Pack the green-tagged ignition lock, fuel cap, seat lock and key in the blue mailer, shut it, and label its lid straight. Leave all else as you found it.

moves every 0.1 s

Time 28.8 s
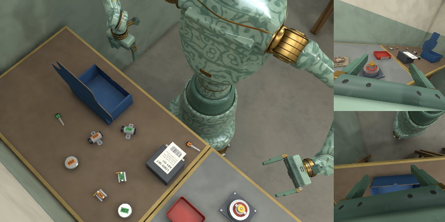C566 R452792452500600500582501443110e438704515 L595790311404507473473499596110e671761390

hold
R502494494497500498500 L496501499500496500500
R504485485492501496500 L490504497501490500500
R506474474487502493500 L479506502505487501500
R509465464482503489500 L466507512510487502500
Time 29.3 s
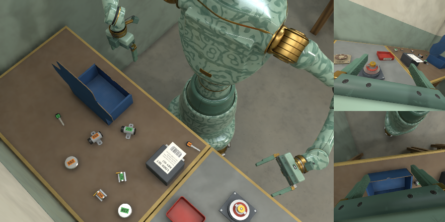C566 R454786446505599490581490442110e440704518 L590792311408508463462496593110e670764393

R510461457478503487500 L457508520513489501500
R511459455476502486500 L454508524514491500500
R512459454475502485500 L453508525513493497500
R512460454475503484500 L453508525511495495500
R511461454475503483500 L453509526508497493500
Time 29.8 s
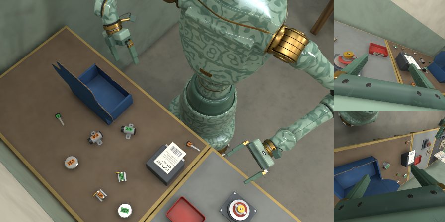C566 R460763421529579446568443454110e440714522 L564797323415521451447477582110e669766391

R511463456475502483500 L453509525506497491500e485497462
R511465458475502483500 L454508523501497489500e477508465
R510466459475503482500 L455508521496497488500
R509468460476504481500 L457506517491496490500
R509469462476504480500 L462503510488494492500
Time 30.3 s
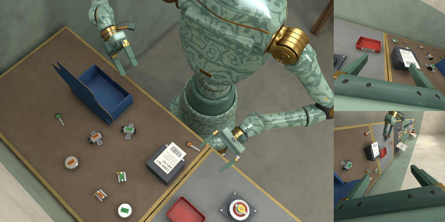C566 R466746399545537419543411483110e436733517 L540801333424532443438492578110e655775378

R508472463477504479500 L473501503491492494500
R508474464478505478500 L484500498498492497500
R507476466480506478500 L493501497502495499500
R506478467482506477500
R505481468483506475500
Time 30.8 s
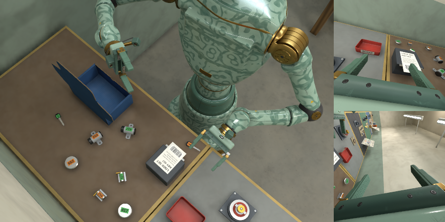C566 R469733381542488410505401516110e439760501 L534801333432533435431498572110e643785380

R504483469485506474500
R503487470488507473500
R503490471490507472500
R503493472492507471500e504506467
R502496472496506471500e505506465
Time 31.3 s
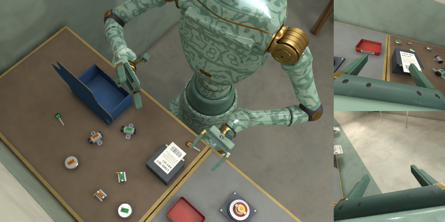C566 R471727366519457412465413535110e444773482 L534801333432533435431498572110e643785380

R500501472500506471500e508507464
R500505472503506470500e512509464
R501507473506506471500e514508465
R502509474509504472500e515506466
R502512475513503472500e514503468
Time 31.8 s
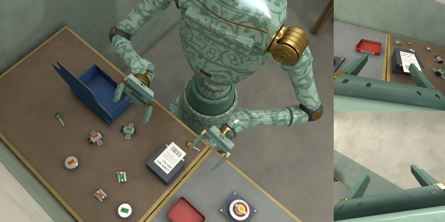C566 R472729350486463408427441535110e450777463 L534801333431533435431498572110e643785380

R502514476515502473500
R503515478517501475500
R504517479519499477500
R504517481520498478500
R504517483521497479500
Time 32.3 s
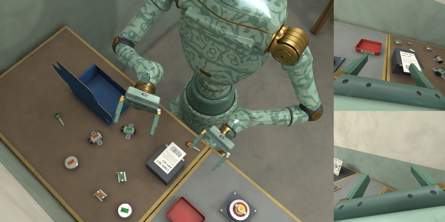C566 R473737339478503403407469520110e455774448 L534801333431533435431498572110e643785380

R505517484522495480500
R505518485523493481500
R505517487523492482500
R505516488523490483500e497477481
R505515490522489483500
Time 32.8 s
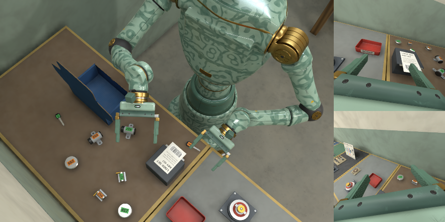C566 R475746331499546411400498500110e454763437 L534802333431533435431498572110e643785380

R505513491522488483500
R504509492520487482500
R503505493518486481500
R499498494512494483500
R494490494505507489500
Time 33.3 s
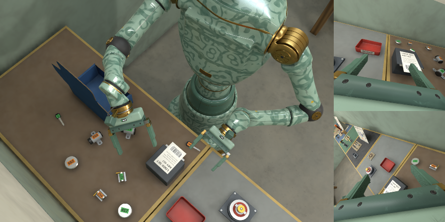C566 R476749327530565430406531488110e454750428 L534802333431533435431498572110e643785380

R491486496501517496500
R490484497498522501500
R491487498498520503500
R494491499498514503500
R497495500499508502500
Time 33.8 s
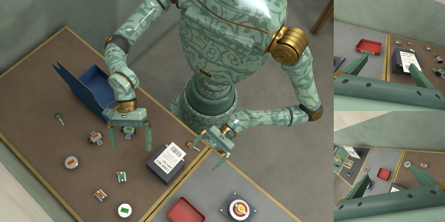C566 R472743325507563423406530516110e454747428 L534801333431533435431498572110e643785380

hold
hold
hold
B501497500
B503488500
B507475500
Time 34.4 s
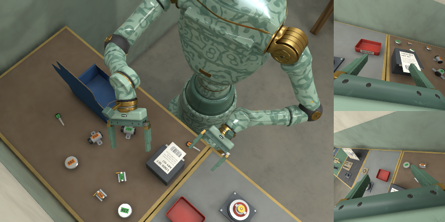C566 R470743326505564423406529518110e452747428 L533802333431533435431497572110e641785380

R496500502 B511463500
B514453500
B515445500
B516440500
B517438500
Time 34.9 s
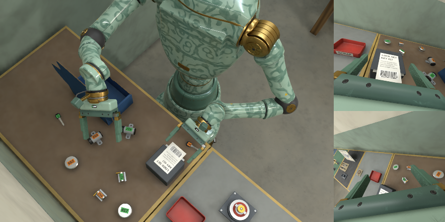C566 R445743335505564423406529518110e427747437 L507801342431533435431497572110e617785389

B518438500
B517440500
B515446500
B513455500
B510464500
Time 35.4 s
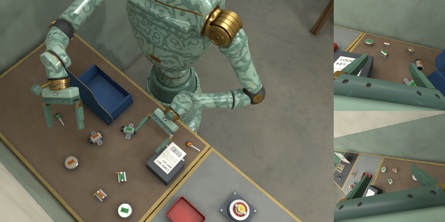C566 R415743345505563423406529517110e398747447 L477801352432533435431498572110e587785399

B507476500
B503488500
hold
hold
hold
